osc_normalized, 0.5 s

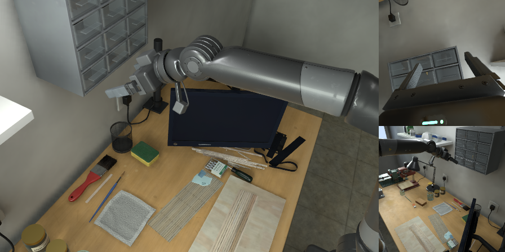R 718 -5 518, 82 0 -57, -1 100 0, 107. Camera 343 501 1000, 26 -66 -71, -89 -45 9

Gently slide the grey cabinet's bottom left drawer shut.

[-0.188, 0.001, 0.048, 0.000, -0.008, -0.001, -1.00]
